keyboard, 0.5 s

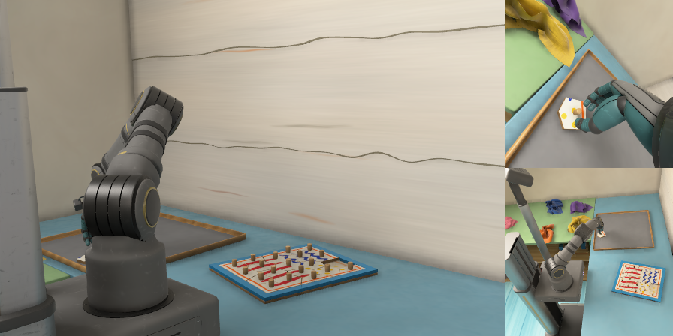R -423 414 1448, 0 100 -1, -59 1 81, 26, tips 13 20 104, 17 59 105, 3 59 105. Base. Camera 1228, -1 16 99, 100 3 0

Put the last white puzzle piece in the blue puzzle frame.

> a2 f1 w2
